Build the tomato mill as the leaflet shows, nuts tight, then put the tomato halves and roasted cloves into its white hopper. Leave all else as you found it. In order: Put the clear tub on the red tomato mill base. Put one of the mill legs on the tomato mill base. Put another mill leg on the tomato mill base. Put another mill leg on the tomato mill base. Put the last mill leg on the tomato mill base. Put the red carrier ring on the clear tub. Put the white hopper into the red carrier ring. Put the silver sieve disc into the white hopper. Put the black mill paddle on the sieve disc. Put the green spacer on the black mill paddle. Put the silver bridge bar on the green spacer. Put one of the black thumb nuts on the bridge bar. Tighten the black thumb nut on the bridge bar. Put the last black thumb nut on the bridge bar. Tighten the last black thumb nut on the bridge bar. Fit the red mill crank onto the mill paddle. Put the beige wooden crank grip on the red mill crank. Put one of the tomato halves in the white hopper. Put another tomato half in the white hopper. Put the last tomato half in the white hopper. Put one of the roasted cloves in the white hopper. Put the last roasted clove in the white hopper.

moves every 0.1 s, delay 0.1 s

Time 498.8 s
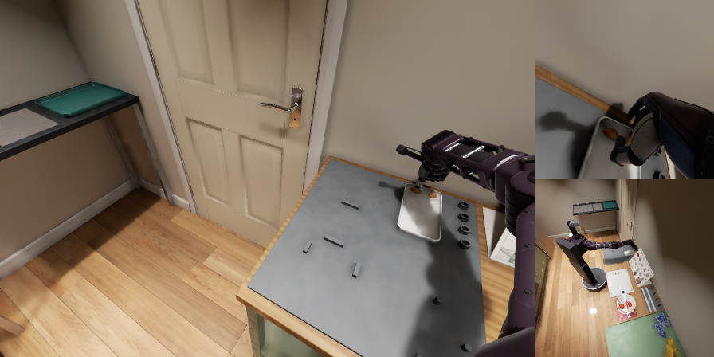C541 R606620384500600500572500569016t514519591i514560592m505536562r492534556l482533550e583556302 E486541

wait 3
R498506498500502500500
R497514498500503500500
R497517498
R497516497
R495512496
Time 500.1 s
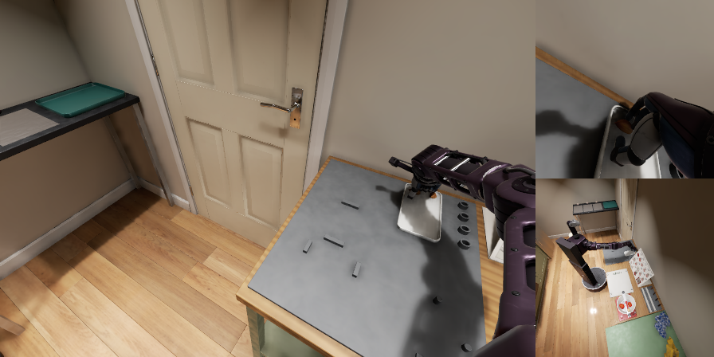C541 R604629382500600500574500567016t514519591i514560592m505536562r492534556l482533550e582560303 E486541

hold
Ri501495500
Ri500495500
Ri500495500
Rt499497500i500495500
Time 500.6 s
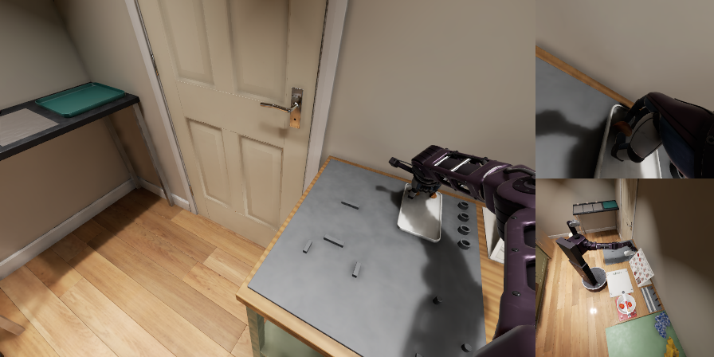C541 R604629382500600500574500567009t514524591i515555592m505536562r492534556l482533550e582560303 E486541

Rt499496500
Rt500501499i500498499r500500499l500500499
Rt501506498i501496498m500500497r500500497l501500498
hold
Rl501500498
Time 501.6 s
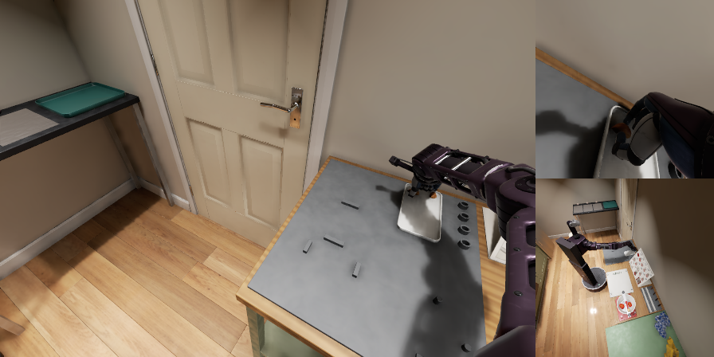C541 R604627382500600500574500567006t515525591i515550591m505536557r492534551l482533546e583559302 E486541

R503473497500501500500
R508463493500503500500m500501499r500501499l500501499
R515455489501505500500e513480487
R520452487501506499500
R523451485500506499500
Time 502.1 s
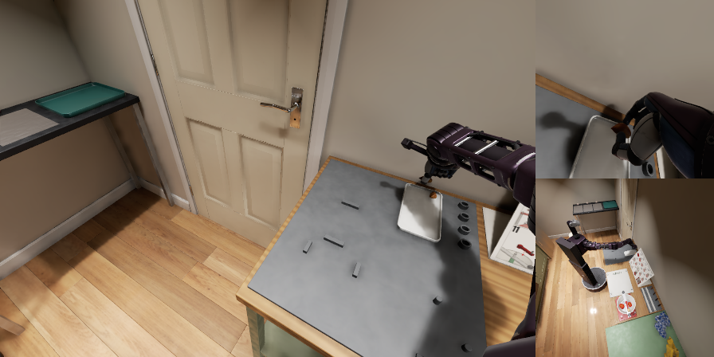C541 R609609379500600501577499563006t515525591i515550592m505537554r492534549l482534545e589550296 E486541

R523451485500506500500r500501499l500501499
R523451485500507500500
R522451486501507499500
R522451486501506499500
R523451485500506499500
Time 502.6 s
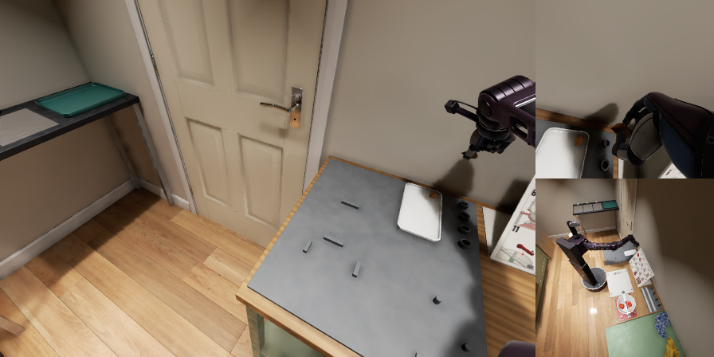C541 R622583372501600502584498554006t515525591i515550592m505537554r492535549l482535544e593543290 E486541

R523452486500507499500e494481502
R521453487500507500500e489477505
R518457488500506500500e488481507
R514466490500504499500e488486509
R509480493500503499500e490491507
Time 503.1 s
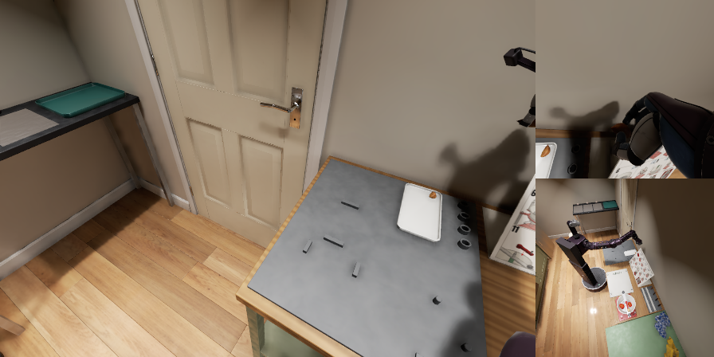C541 R633560365500600503590499544006t515525591i515550592m505537554r492535549l482535544e588534293 E486541

R504491497
hold
R498499500500500499500
R498499499
hold
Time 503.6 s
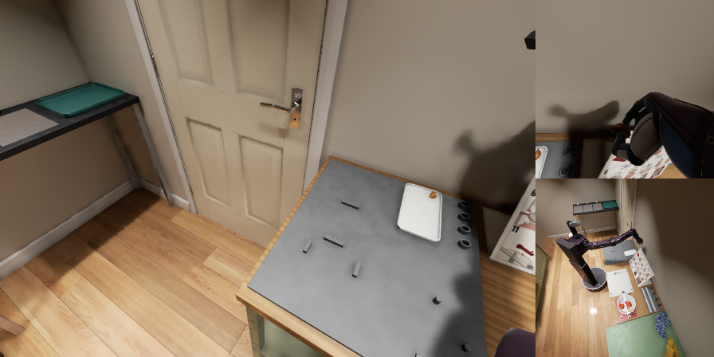C541 R635556365501600503590498543006t515525591i515550592m505537554r492535549l482535544e587533294 E486541

hold
hold
R498500499
hold
R498500499
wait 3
E491500
E468501
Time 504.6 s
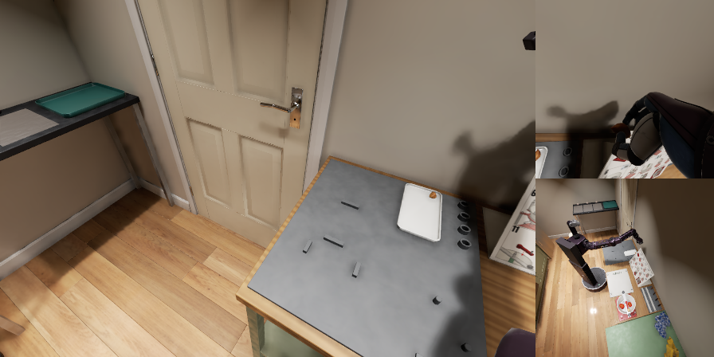C541 R635556365501600503590498543006t515525591i515550592m505537554r492535549l482535544e587533293 E486541

E439503
E418504
E418504
E440503
hold
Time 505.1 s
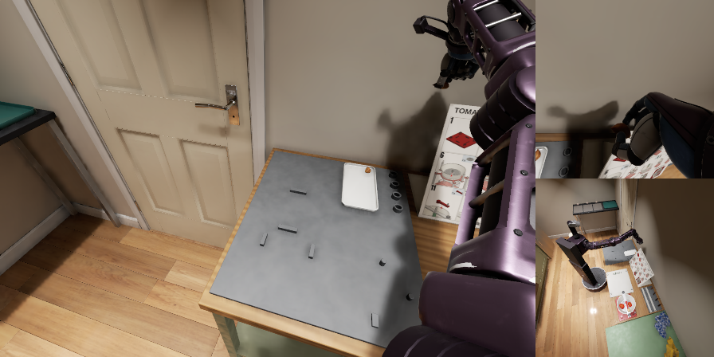C542 R590556400501600503574498567006t515525591i515550592m505537554r492535549l482535544e565532318 E469542

hold
hold
hold
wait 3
B499499496
B497496486
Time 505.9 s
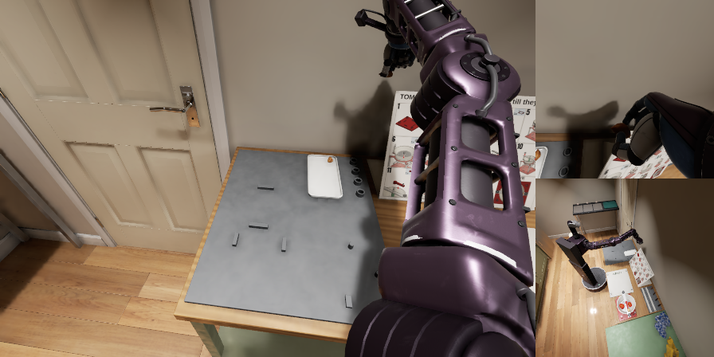C542 R570556410500600503566498575006t515525591i515550592m505537554r492535549l482535544e554532325 E463542

B494493474
B491490463
B489487453
B487484444
B485482436
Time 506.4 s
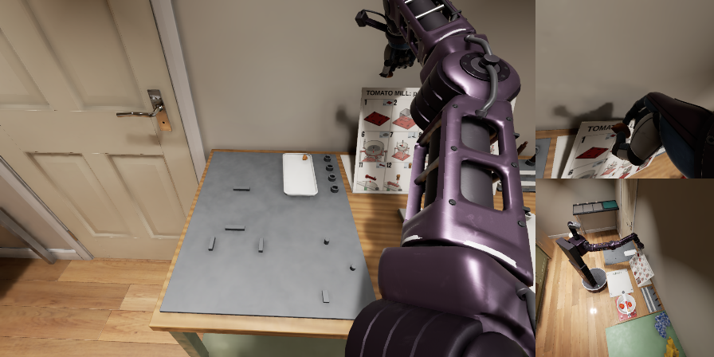C542 R570556410500600503566498575006t515525591i515550592m505537554r492535549l482535544e554532325 E463542

B483481429
B481480424
B481479422
B481479421
B481479421
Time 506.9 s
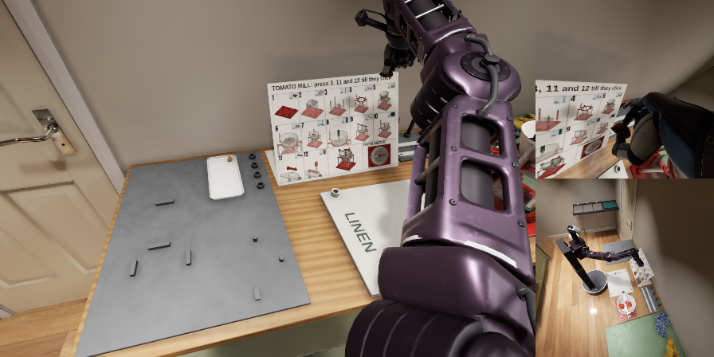C542 R570556410500600503566498575006t515525591i515550592m505537554r492535549l482535544e559532324 E463542

Rt499504498i500496499 B481479424
B482480428
B484482432
B486484441
B488486449
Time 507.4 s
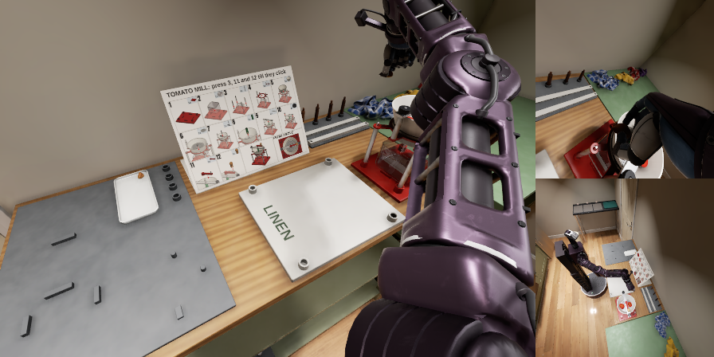C542 R570556410500600503566498575006t514525591i515550592m505537554r492535549l482535544e557532324 E463542

B490489460
B493492470
B496495481
hold
hold
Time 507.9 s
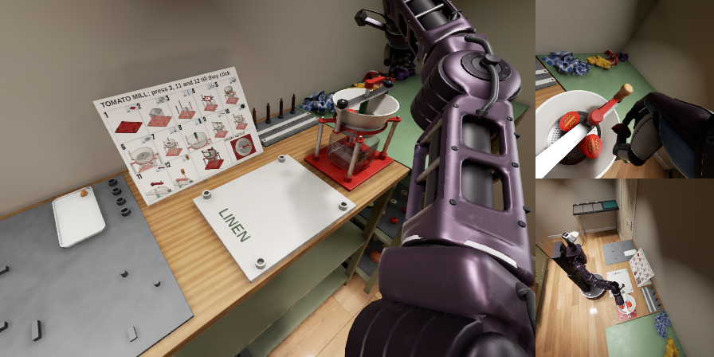C542 R570556410500600503566498575006t514525591i515550592m505537554r492535549l482535544e553532325 E463542

R497501499 B500500500
R496507500
R496514502
R496517502500499500500
R497516500
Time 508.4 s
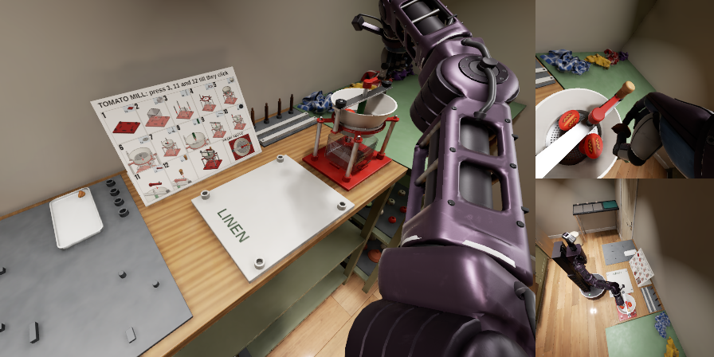C542 R569560411500600503566498575006t514525591i515550592m505537554r492535549l482535544e555535326 E463542

R498515498
R499513498
R499508498
hold
hold
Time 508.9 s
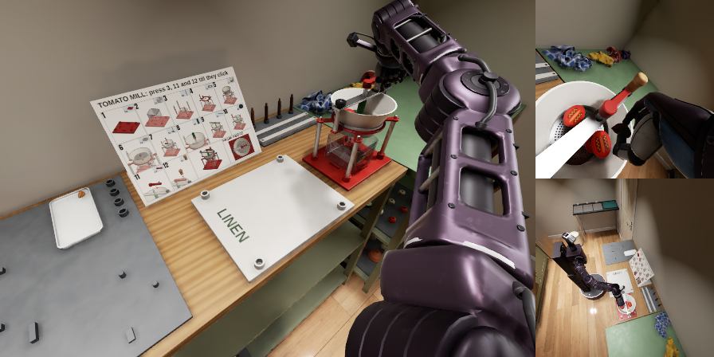C542 R568566411501600503565498576006t514525591i515550592m505537554r492535549l482535544e558538325 E463542

R500499498
hold
Ri501495497
R499501498
R500512498
R501524498
